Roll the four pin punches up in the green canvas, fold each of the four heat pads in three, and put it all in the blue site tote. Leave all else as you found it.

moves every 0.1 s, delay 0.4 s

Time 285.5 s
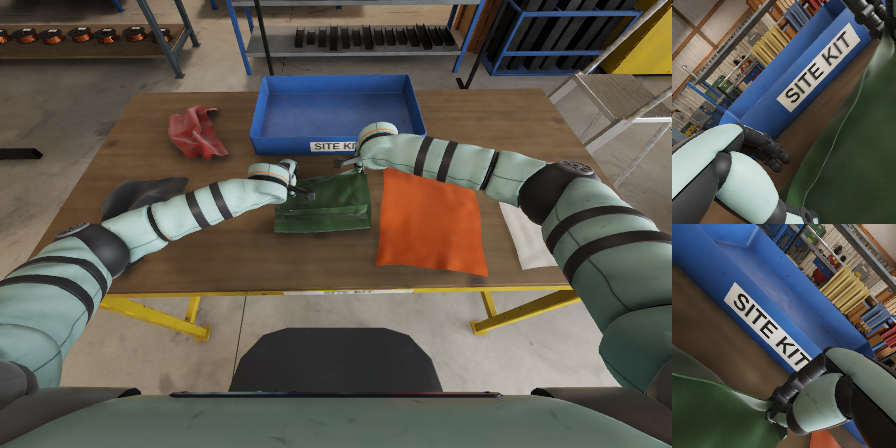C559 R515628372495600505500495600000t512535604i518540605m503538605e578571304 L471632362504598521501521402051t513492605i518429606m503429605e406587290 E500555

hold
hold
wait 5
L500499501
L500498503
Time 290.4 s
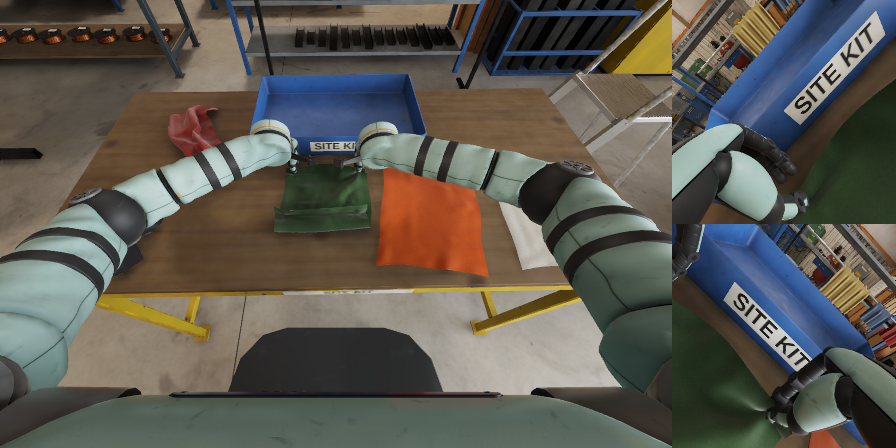C559 R515628372495600505500495600000t512535604i518540605m503539606e578571304 L471629375502600505500505400016t513475603i517447604m503444604e415579299 E500555

hold
hold
hold
L500500499500500501500
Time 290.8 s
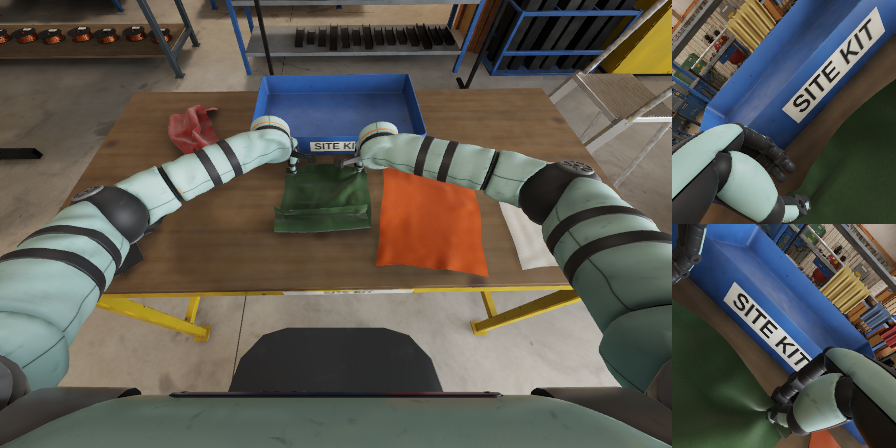C559 R515628372495600505500495600000t512535604i518540605m503539606e578571304 L471629375502600502500502400024t513479604i518443605m503442605e415578300 E500555

L500502499
L501504499500500502500
L501505499500500503500
L500505499
L500504499500500502500
L500503499
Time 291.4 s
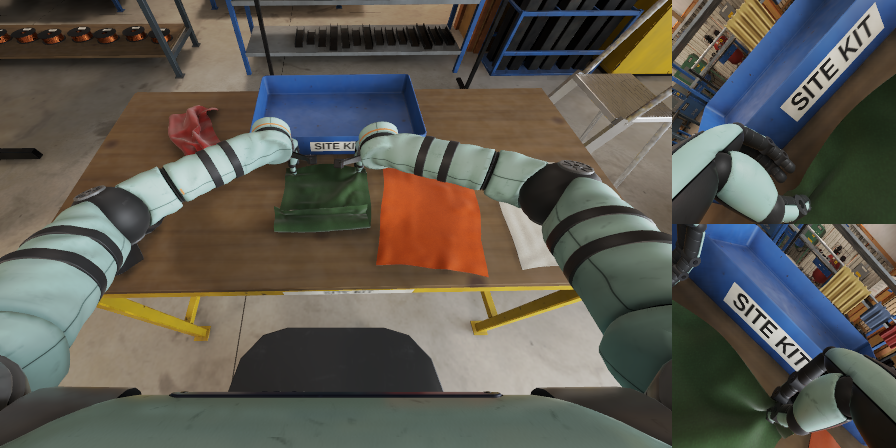C559 R515628372495600505500495600000t512535604i518540605m503539606e578571304 L471630375500600502500502400024t513479604i518442605m503442605e416578300 E500555

L500501499500499501500
hold
hold
hold
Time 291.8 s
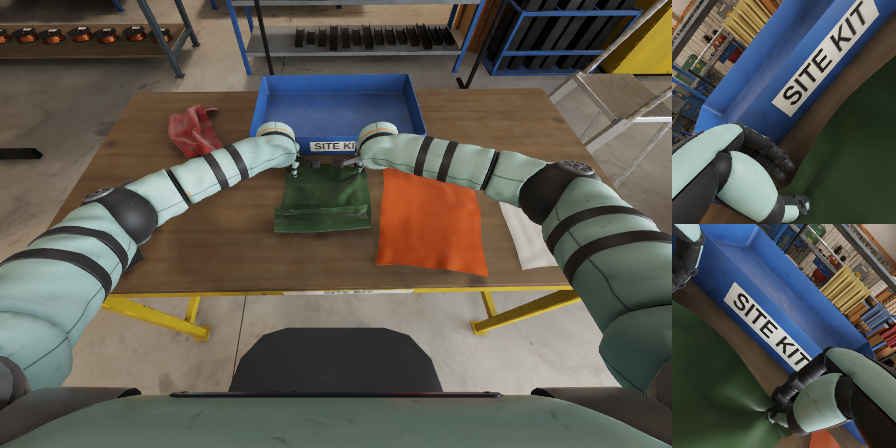C559 R515628372495600505500495600000t512535604i518540605m503539606e578571304 L471633376497600502500502400024t513479604i518442605m503442605e418579300 E500555

Lt500498500i500501500m500503500
Lt500496500i500503500m500505500
hold
Lt500496500i500503500m500505500
Li500503500m500505500
Lt500497500i500503500m500505500
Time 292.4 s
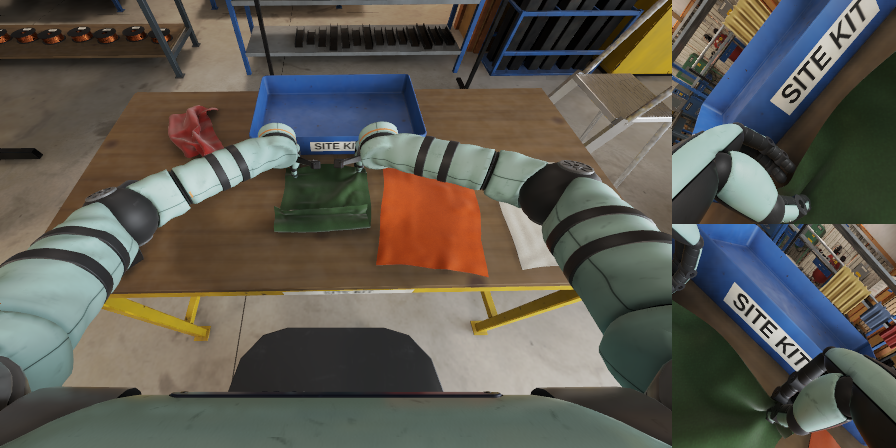C559 R515628372495600505500495600000t512535604i518540605m503539606e578571304 L471634376496600502501502400022t513478604i518443605m503444605e418580300 E500555

Lt500497500i500503500m500505500
L500499499t500497500i500503500m500505500
Lt499497500i500503500m500505500
Lt499497501i500503501m500505500
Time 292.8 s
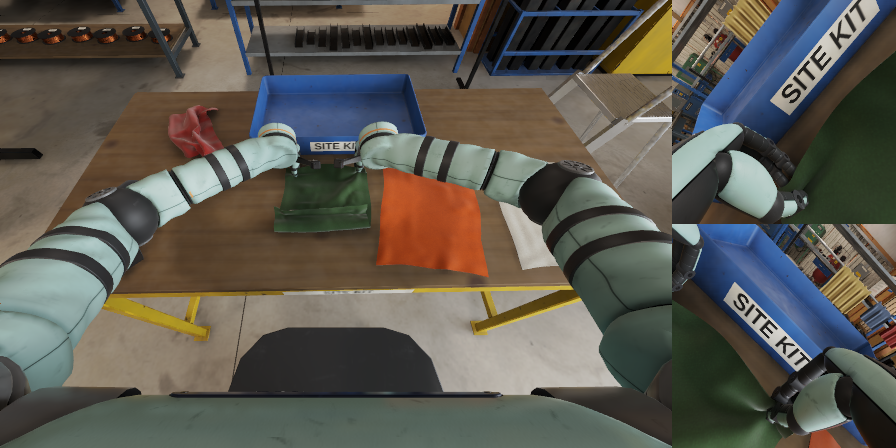C559 R515628372495600505500495600000t512535604i518540605m503539606e578571304 L471634376496600502501502400013t513474604i517447605m503450605e418580300 E500555

Lt500497501i500504501m500505500
L500499498t500496500i500504500m500505500
Lt500494500i500507500m500505500
Lt500493499i500507499
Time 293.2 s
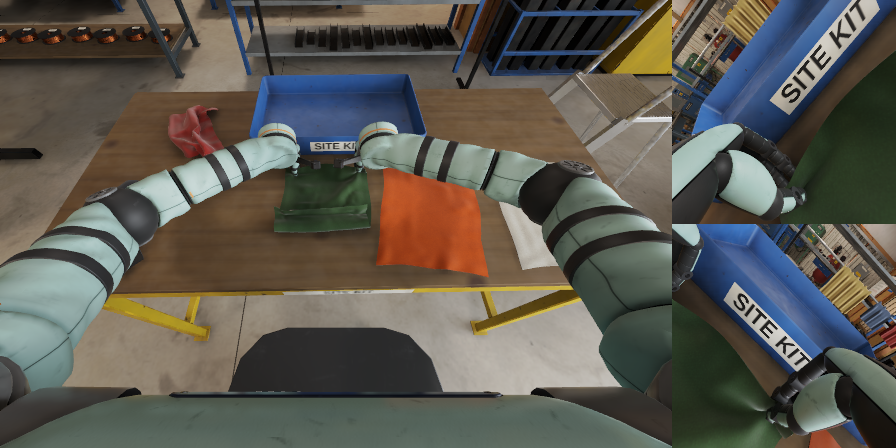C559 R515628372495600505500495600000t512535604i518540605m503539606e578571304 L471634376496600502501502400005t513471604i517450605m503455605e419580300 E500555

L500499499
Lt500494499i500506498
Lt501485495i499509497m501506497
Lt503474488i498516493m501510494
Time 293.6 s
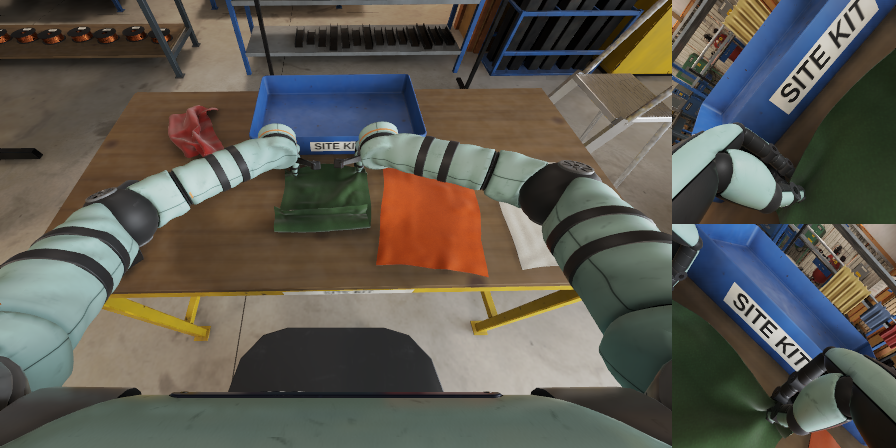C559 R515628372495600505500495600000t512535604i518540605m503539606e578571304 L471634375496600502501502400000t513469605i518455606m503460606e418580300 E500555

Lt504465481i497521489m502513492
L500499498
L500499497i497521489
L500499497
L500499497
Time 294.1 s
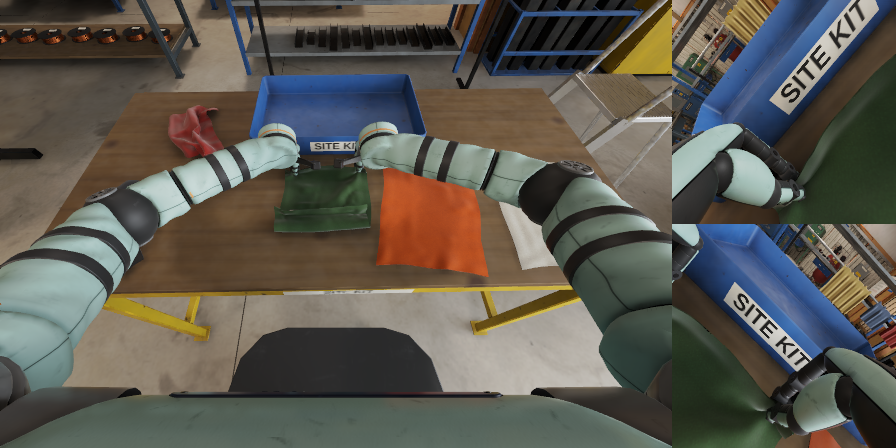C559 R515628372495600505500495600000t512535604i518540605m503539606e578571304 L471634376496600502501502400000t513468606i518458606m504461606e419580300 E500555

L500499496m502511493
L500499496
L500499496
hold
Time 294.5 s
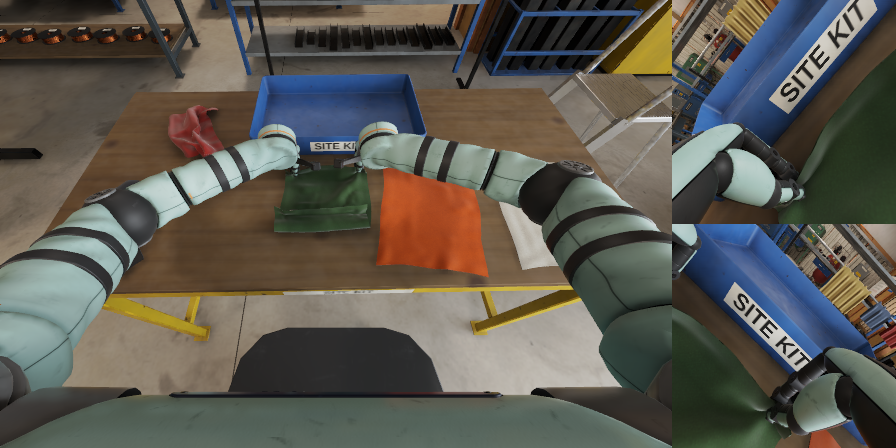C559 R515628372495600505500495600000t512535604i518540605m503539605e578571304 L471634375496600502501502400000t513468606i518458606m503462606e418580300 E500555

L500499497
L500499497
L500499497
hold
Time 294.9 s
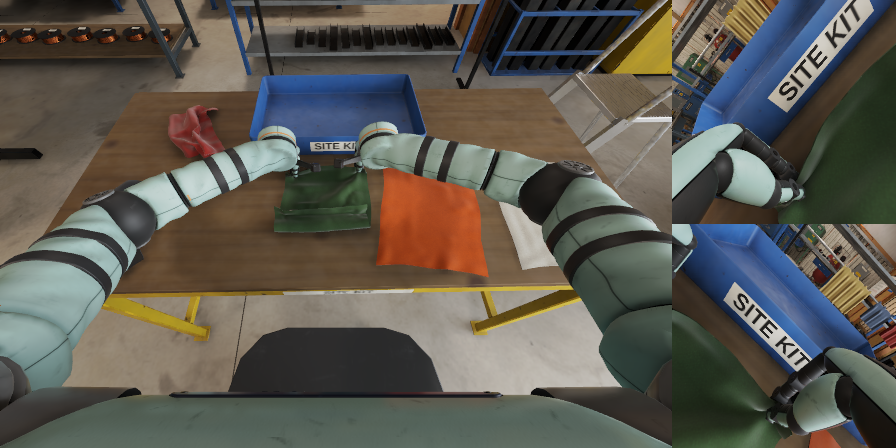C559 R515628372495600505500495600000t512535604i518540605m503539606e578571304 L471634374496600502501502400000t513468606i518458606m503462606e417580300 E500555

hold
hold
hold
hold
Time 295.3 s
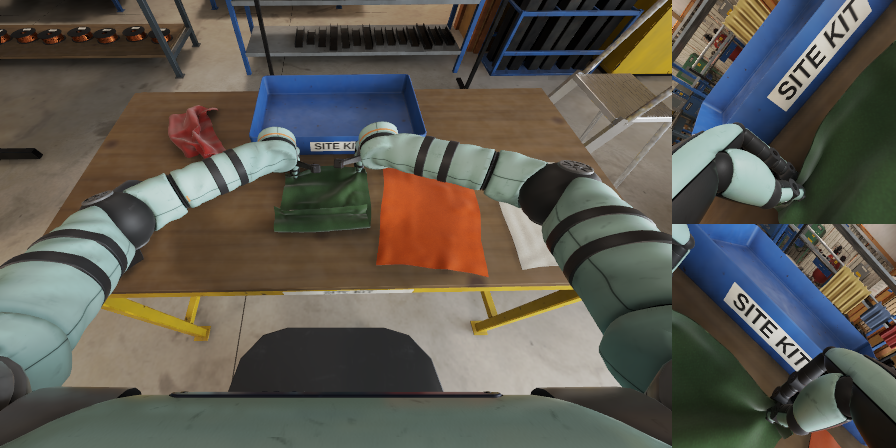C559 R515628372495600505500495600000t512535604i518540605m503539606e578571304 L471634373496600502501502400000t513468606i518458606m503462606e417581299 E500555

L500497498
L500495498
L500493497
L500491497500501500500
L500491497
L500491496
L499491496
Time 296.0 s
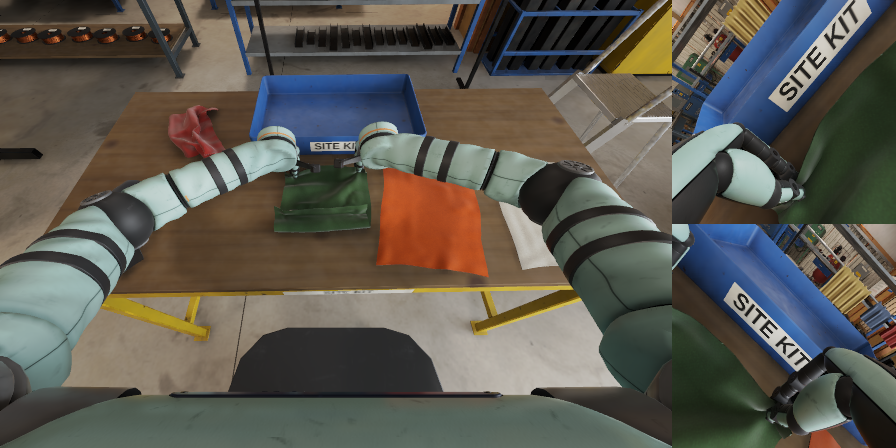C559 R515628372495600505500495600000t512535604i518540605m503539606e578571304 L471633373496600502501502400000t513468606i518458606m503462606e417580299 E500555

L500492497
L500494498
L500496498
L500497499
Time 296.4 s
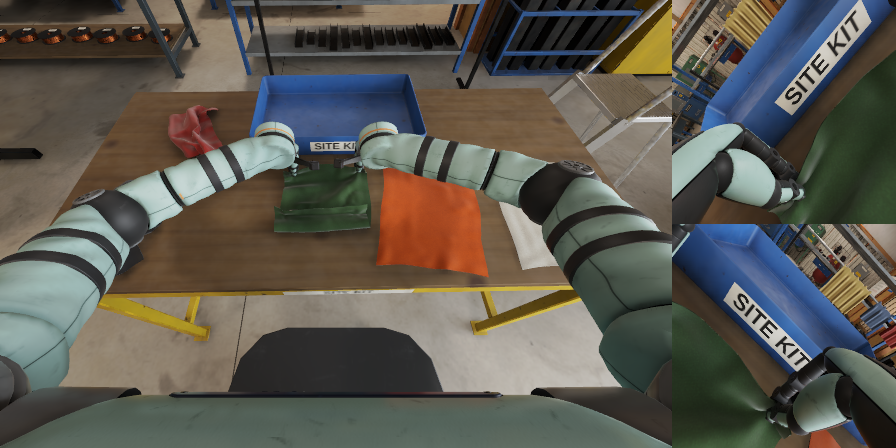C559 R515628372495600505500495600000t512535604i518540605m503539606e578571304 L471630371496600502500502400000t513468606i518458606m503462606e415579299 E500555

hold
hold
hold
hold
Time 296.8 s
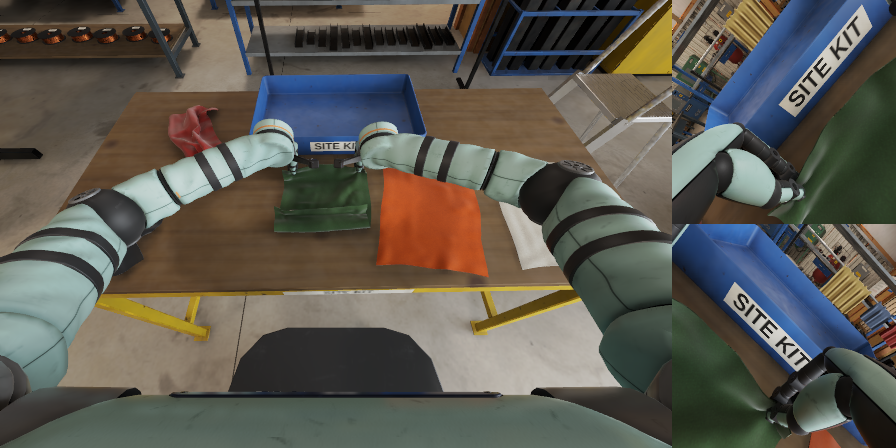C559 R515628372495600505500495600000t512535604i518540605m503539605e578571304 L471628371496600502500502400000t513468606i518458606m503462606e414579299 E500555

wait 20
R500493497498500500500 L500493496499500499500
R500488494496500500500 L500487494498500498500
R500483491496500500500 L500483492497500498500
R500480489495500500500 L500481489497500498500
R500480488495500500500 L499480487497500498500
R500481487496500500500 L500481487497500498500
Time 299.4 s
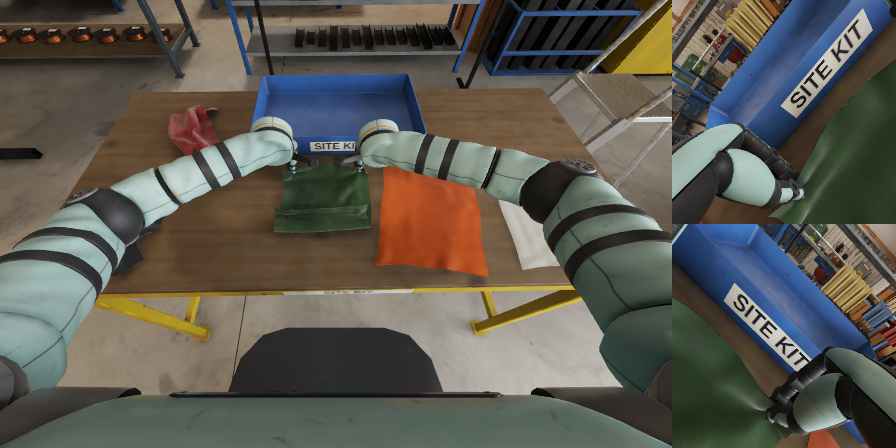C559 R515626371495600503500497600000t512535604i518540605m503539606e578570304 L471626370497600501500501400000t513468606i518458606m503462606e414578299 E500555

R501482485 L500482486
R501483484 L500483485
R501484483e508490500 L499483483501500500500
R500484481501500500500e508490500 L500484481
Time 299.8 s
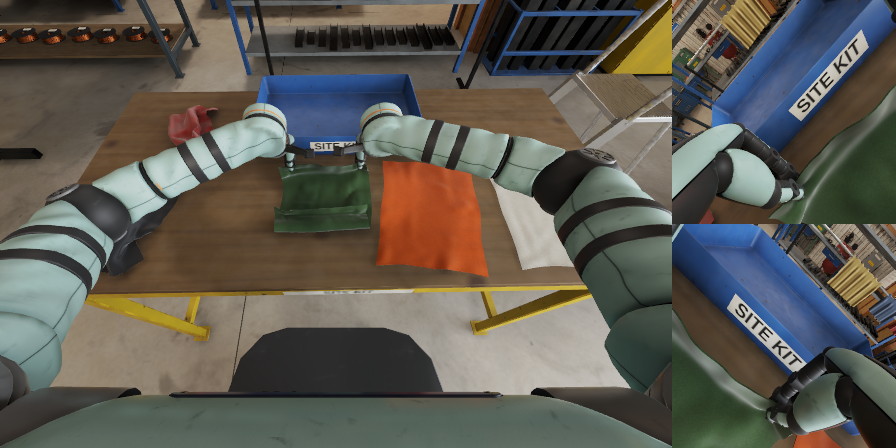C559 R515619366494600496500504600000t512535604i518540605m503539606e581566305 L471619366501600496500496400000t513468606i518458606m503462606e410576299 E500555

R500486481502500500500 L499486480501500500500
R500489480502500500500 L499488480502500500500
R501491479502500500500 L499491479502499500500
R501493478502500500500 L500494478502499500500
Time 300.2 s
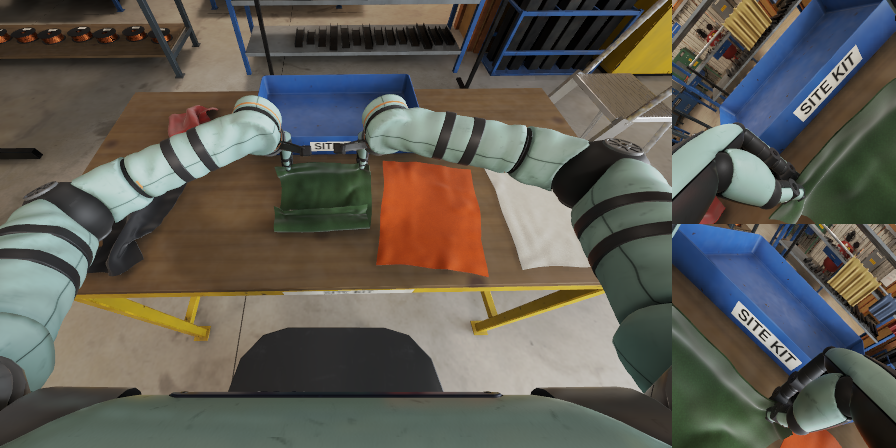C559 R515612359494600496500504600000t512535604i518540605m503539606e585562305 L470611359501600497500497400000t513468606i518458606m503462606e406573298 E500555

R501495477503500499500 L500495477503500500500
R500497476503500499500 L499496477503500500500
R500499477503500500500 L499499477503500500500
R500501478503500500500 L499502477503500500500e493502494
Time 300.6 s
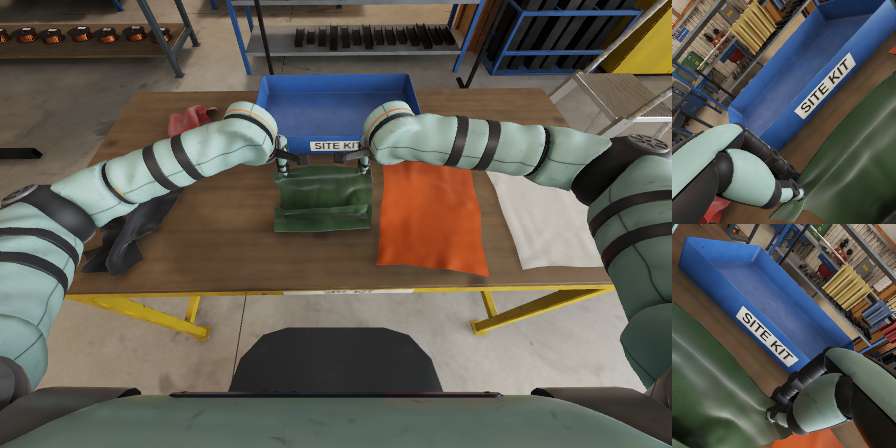C559 R515607350494600500500500600000t512535604i518540605m503539606e589560304 L470607350502600500501500400000t513468606i518458606m503462606e402572296 E500555

R501504478503501500500 L500505477503500501500
R501507478503501500500 L500507478503500501500
R501508478503500500500 L500508479503500500500
R500509479503500500500 L499509480503500500500
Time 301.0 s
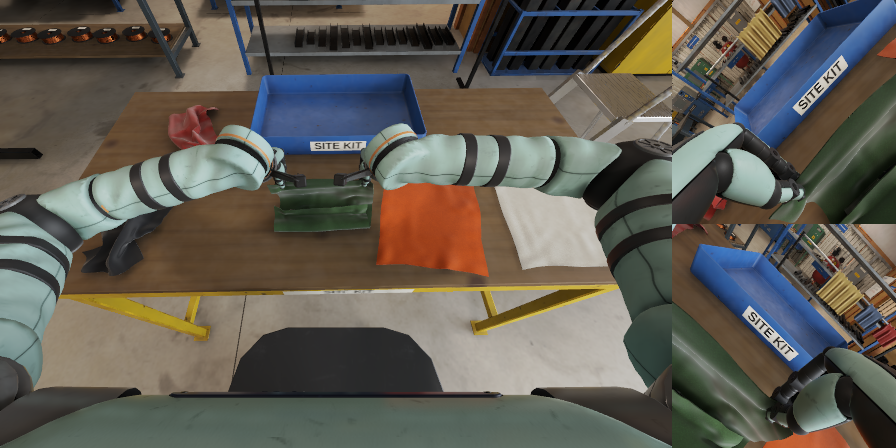C559 R515607341494600505500495600000t512535604i518540605m503539606e591560302 L470607340502600506501506400000t513468606i518458606m503462606e398574293 E500555

R500511481503500499500 L499510481503500500500
R501512483503500499500 L499512482503500500500
R501512485502500500500 L499512485
R500511487502500500500e499508497 L499511488502500500500
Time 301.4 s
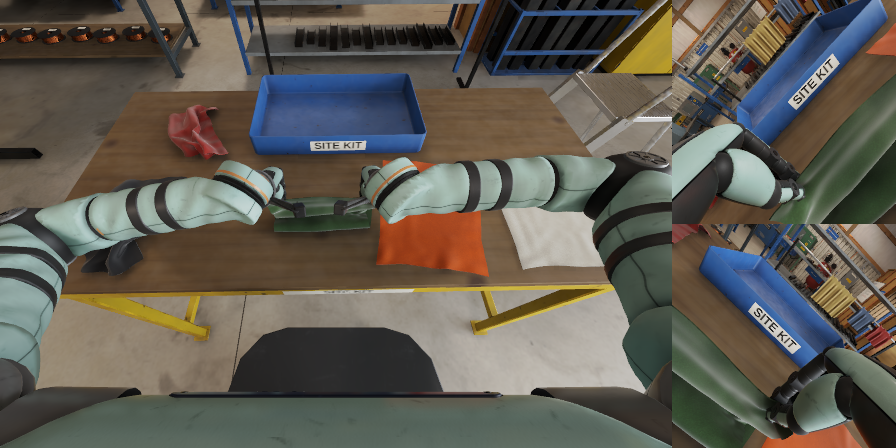C559 R515610332494599510501490599000t512535604i518540605m503539606e592564301 L470610331502599511501511401000t513467605i518458606m503462606e396577290 E500555

R501509491 L500509491
R501505494501500500500 L500506493
R501502496
hold
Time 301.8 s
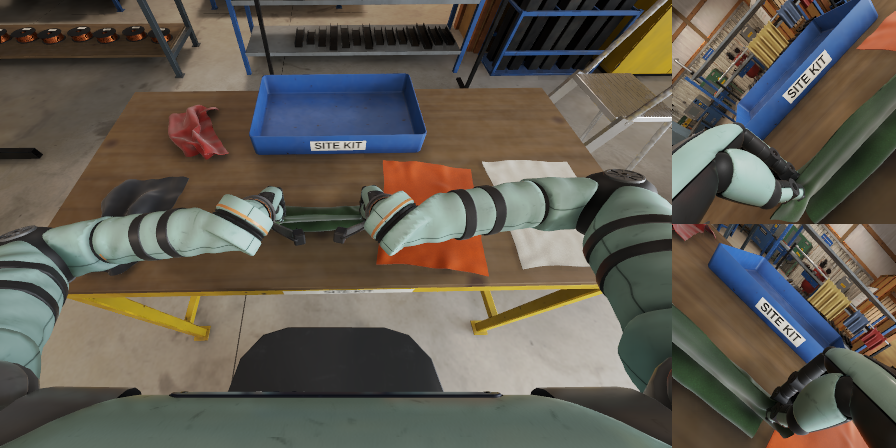C559 R515616325494599514501486599000t512535604i518540605m503539606e592570299 L469616325502599515501515401000t513467605i518458606m503462606e395582285 E500555

hold
hold
R501501498 L499501499501500501500
R501503497 L500503497
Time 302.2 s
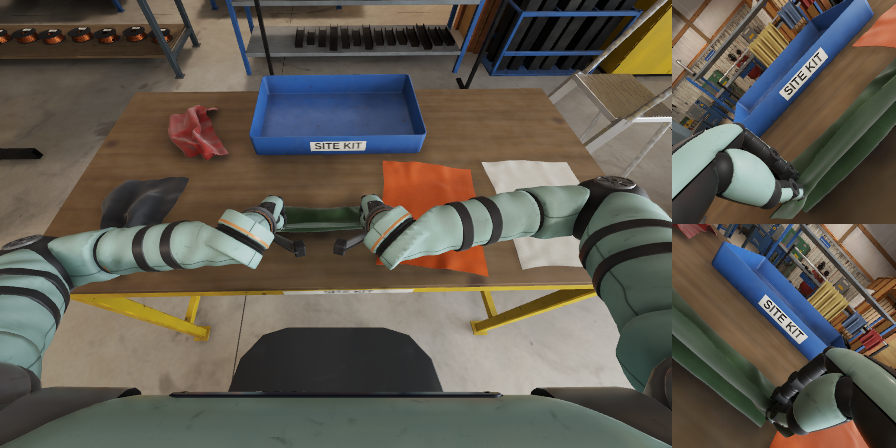C559 R515619323494599515501485599000t512535604i518540605m503539606e592572298 L469619322502599516501516401000t513467605i518458606m503462606e394584283 E500555

R501505496 L501505496
R501507495 L501507496
R500508495 L501508496
R500509496 L500509496
R501508496 L500509496
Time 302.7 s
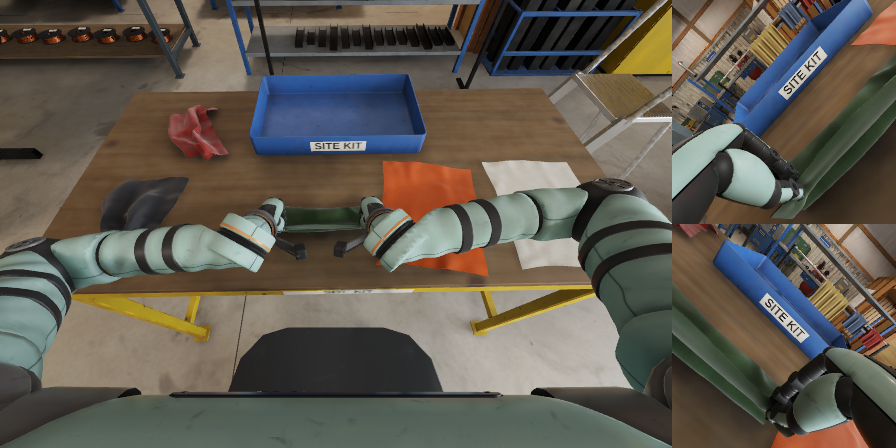C559 R515620322495599515501485599000t512535604i518540605m503539606e592573298 L469620322501599516501516401000t513467605i518458606m503462606e395585283 E500555

R501508496 L500508496
R501507496 L500506496
R500506497 L500505497e500499501
R500504498 L500505497
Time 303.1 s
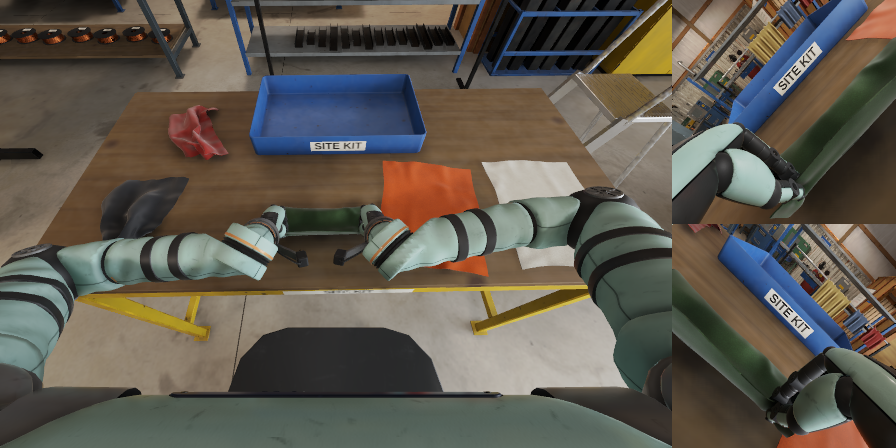C559 R515624320495599515501485599000t512535604i518540605m503539606e591576297 L470624320501599516501516401000t513467605i518458606m503462606e395587281 E500555

R501502498 L500503498
R501501498
hold
hold
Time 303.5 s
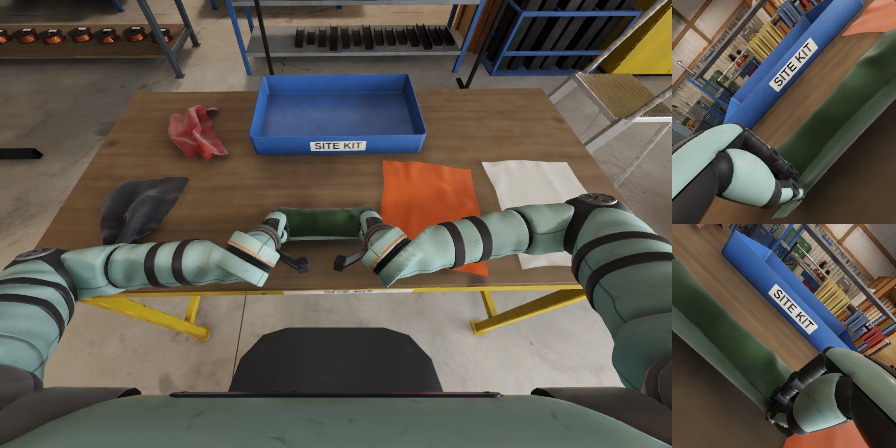C559 R515628319495599515501485599000t512535604i518540605m503539606e591578296 L470628319501599516501516401000t513467605i518458606m503462606e395588280 E500555

R500498499
hold
R500498498 L500499498499500500500
R500498497 L500498497
R500498495499500500500 L501498496499500500500
R500498494e499497502 L501498494498500500500
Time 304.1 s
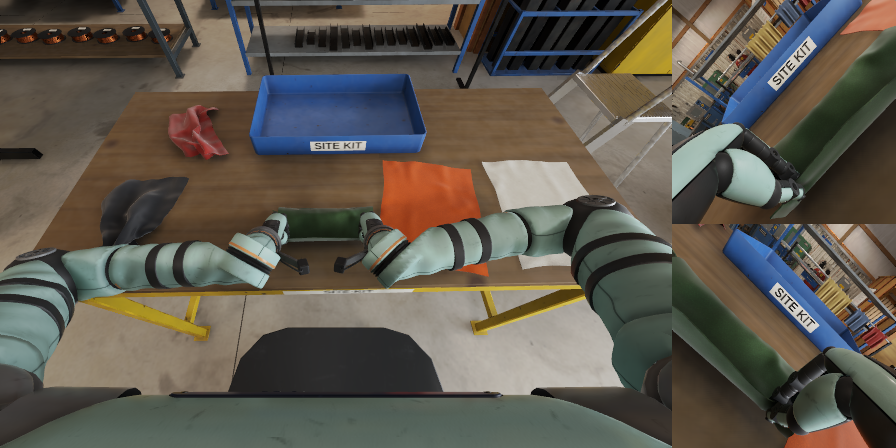C559 R515629319495599515501485599000t512535604i518540605m503539606e591579295 L470628319501599516501516401000t513467605i518458606m503462606e395589280 E500555

R500497494499500500500e499497502 L501498494498500500500
R500497495498500499500 L501497494498500500500
R500498495 L501497494
R500498494499500500500 L501498494498500500500
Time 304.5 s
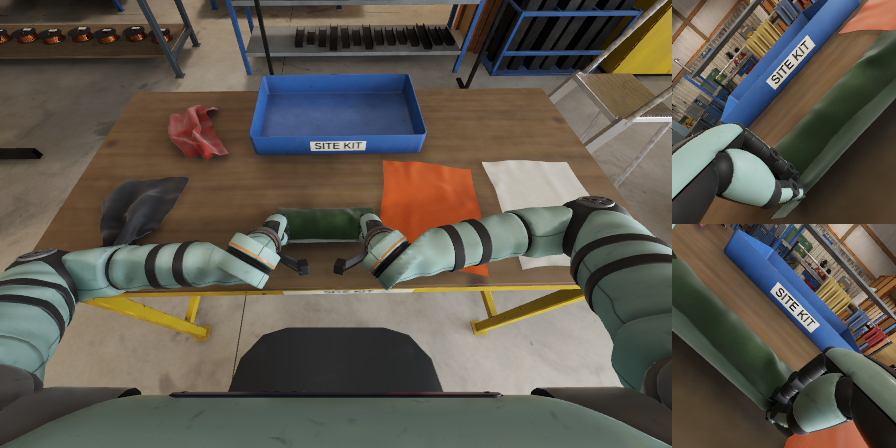C559 R515628318495599514501486599000t512535604i518540605m503539606e591579295 L470628318501599514501514401000t513467605i518458606m503462606e395589280 E500555

R500497494498500500500 L500498495
R500497494 L500497495499500500500
R500498495499500500500 L500497495499500500500
R500498495499500500500 L500498495499500500500
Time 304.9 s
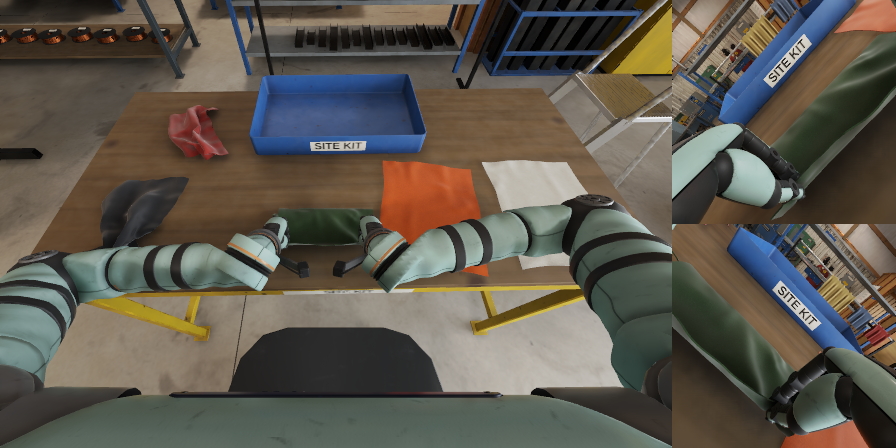C559 R515628316495599512501488599000t512535604i518540605m503539606e591579295 L470628315501599512501512401000t513467605i518458606m503462606e395589279 E500555

R500498496499500500500 L501498496499500500500
R500498497
hold
L500498499
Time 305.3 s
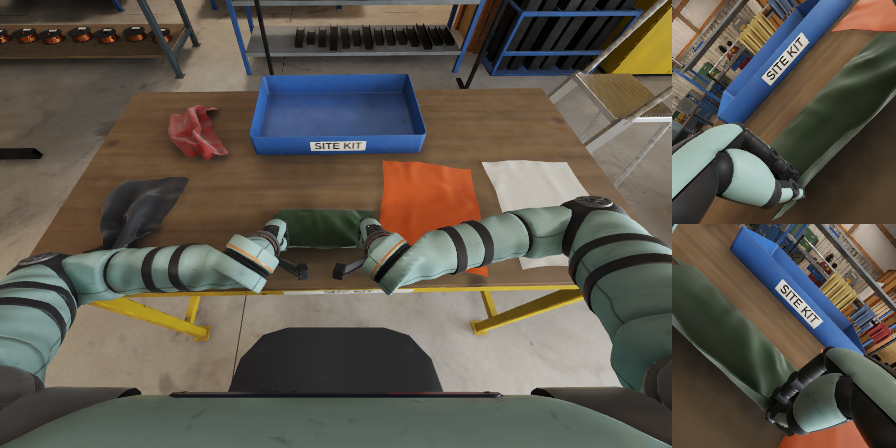C559 R515627314495599510501490599000t512535604i518540605m503539606e591579295 L470627314501600510501510400000t513467605i518458606m503462606e395590279 E500555

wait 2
R501492501 L500493501
R501485504499499501500 L500486504
R501481508 L501480508
R501478511 L501477512500501500500e500486513
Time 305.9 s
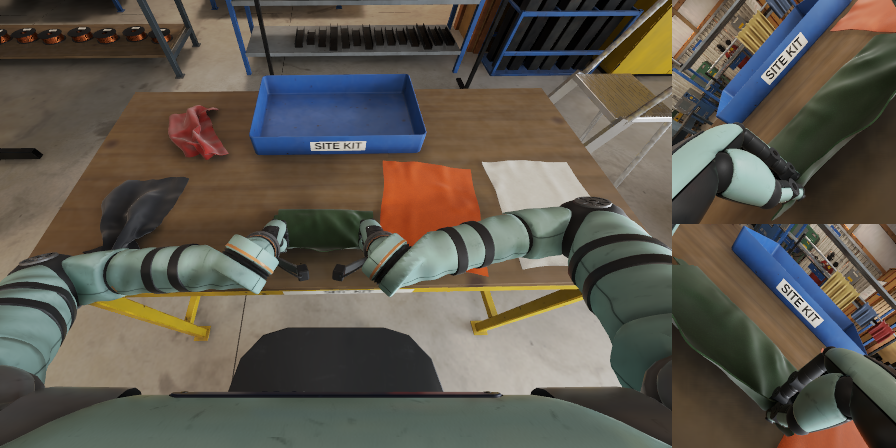C559 R515627313495599509500491600000t512535604i518540605m503539606e591580295 L470627313501600509501509400000t513467605i518458606m503462606e395590279 E500555

R500477514 L501478515e500484514
R500478516 L500479517e501486513
R500480519 L500480519
R500482521 L500482520
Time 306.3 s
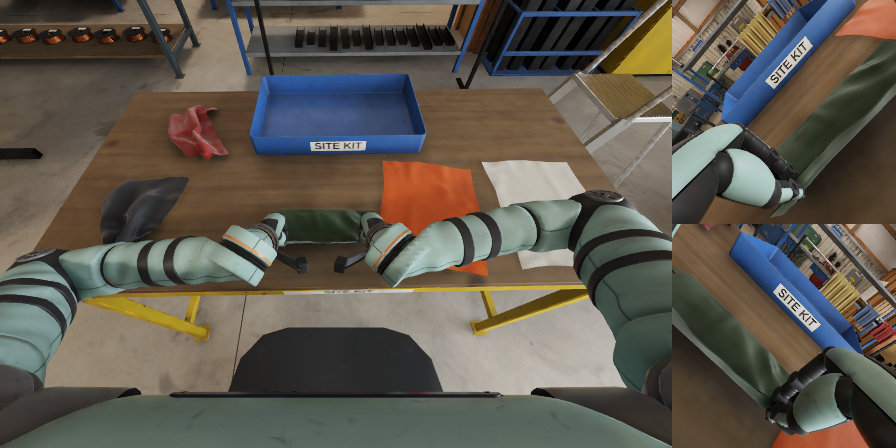C559 R515622315494599508500492600000t512535604i518540605m503539606e592576296 L470622315501600509501509400000t513467605i518458606m503462606e396589281 E500555

R500485522 L500484521
R500488522501500500500e500487504 L500487522
R501489524502500500500 L500489524502500500500
R501490525503501500500 L501491525504500500500
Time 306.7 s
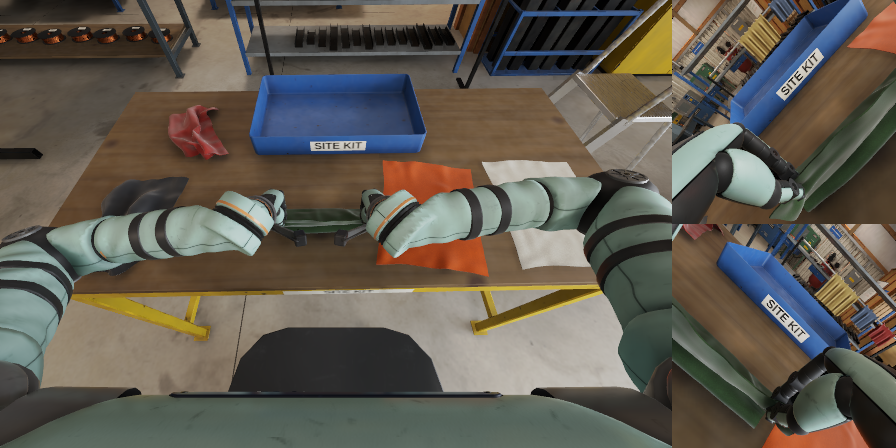C559 R515613323495600508500492600000t512535604i518540605m503539606e592569299 L470613323502600508500508400000t513467605i518458606m503462606e396582286 E500555

R500493524504501500500 L501494524504500500500
R500496524505500500500 L500496525504500500500
R500500525505500501500 L500499525505500500500
R500503525505500501500 L500502524505500500500
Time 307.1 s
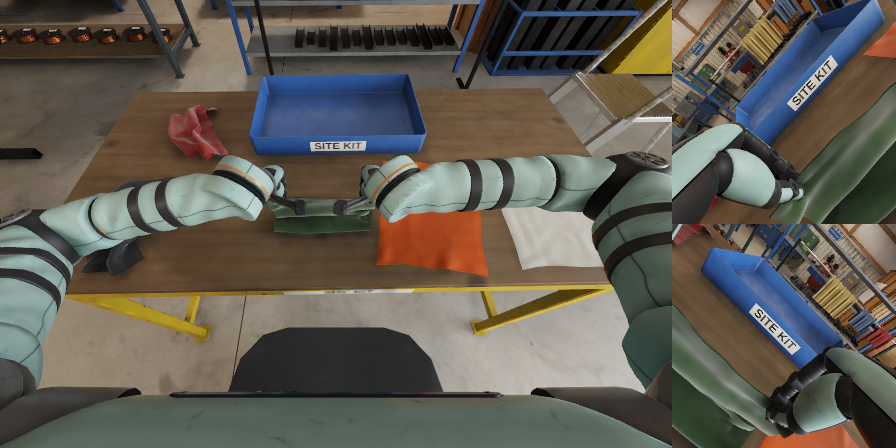C559 R515608334495599509500491600000t512535604i518540605m503539606e592563301 L470608334502600509500509400000t513467605i518458606m503462606e397577290 E500555

R500505524505500500500 L500505524505500499500
R500507523506500500500 L500507524506500499500
R500510522507500500500 L500510522507500500500e505502502
R500512520507500500500 L500512520507500500500
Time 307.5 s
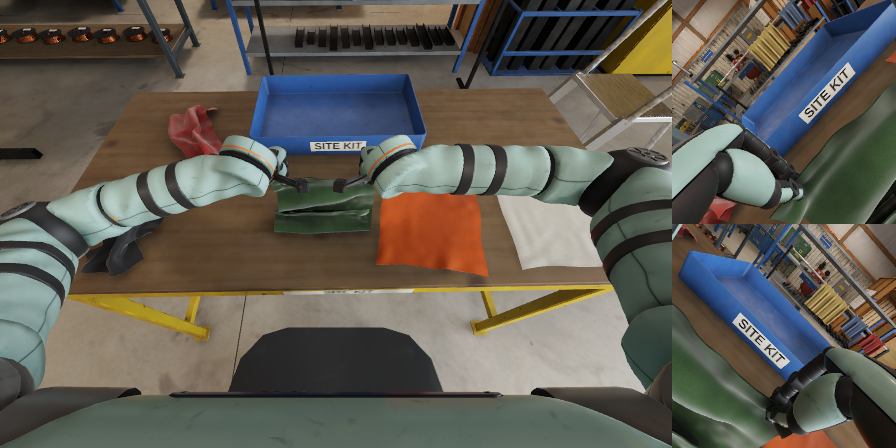C559 R515607345495599515500485599000t512535604i518540605m503539606e591563302 L471607346501599515500515401000t513467605i518458606m503462606e399576292 E500555

R500515518507500501500 L501515519507500500500
R500518517507501501500e493509500 L501518517507500500500
R500519516507501500500 L500519516507500500500
R500520515507500500500 L500520514507500500500
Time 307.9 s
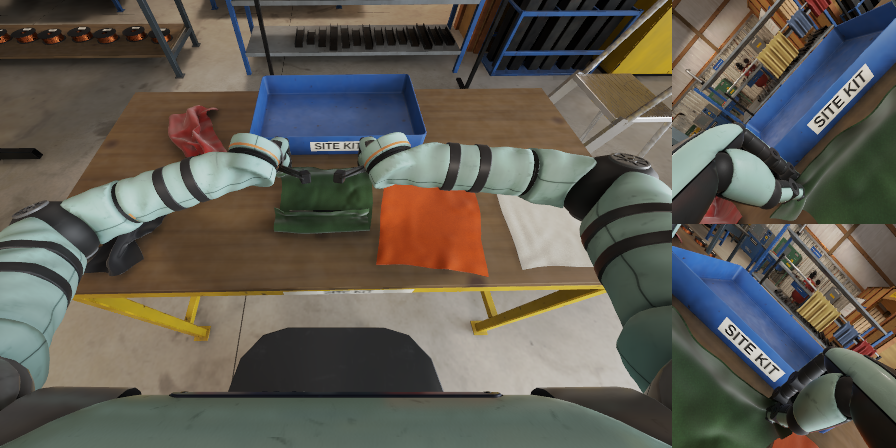C559 R515611357495597523500477597000t512535604i518540605m503539606e589566302 L471611357502597523500523403000t513467605i518458606m503462606e401577293 E500555

R500521513507500501500 L500521512507500500500
R501522511507500501500 L501522511507500500500
R500520508506500500500 L501521508507500499500e509509499
R500518505505500500500 L501518505506500499500
